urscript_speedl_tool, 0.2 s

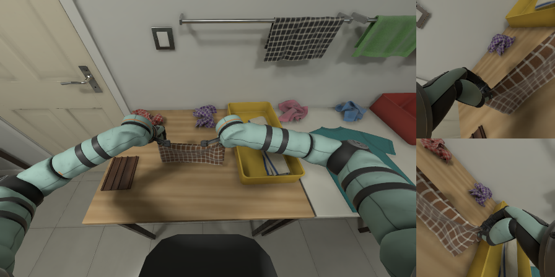R 53 480 374, 0 100 -1, 0 1 100, 0, tips 14 36 103, 18 48 105, 5 48 104. L -181 480 375, 0 100 -1, -3 -1 -100, 0, tips 13 -37 102, 16 -49 105, 4 -47 104. Base. Head 0 46. Camera 619, 0 77 64, 100 0 0

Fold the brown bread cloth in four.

speedl(in_tool([0.001, 0.082, -0.045, 0.00, 0.00, 0.00]), a=5) # right
rq_move(255) # right
set_thumb([0.000, 0.000, 0.000]) # right
set_index([0.000, 0.000, 0.000]) # right
set_middle([0.000, 0.000, 0.000]) # right
speedl(in_tool([-0.004, -0.082, -0.045, 0.03, 0.00, 0.00]), a=5) # left
rq_move(254) # left
set_thumb([0.000, 0.000, 0.000]) # left
set_index([0.000, 0.000, 0.000]) # left
set_middle([0.000, 0.000, 0.000]) # left
set_base([0.000, 0.000, 0.00])
set_head([0.00, 0.00])
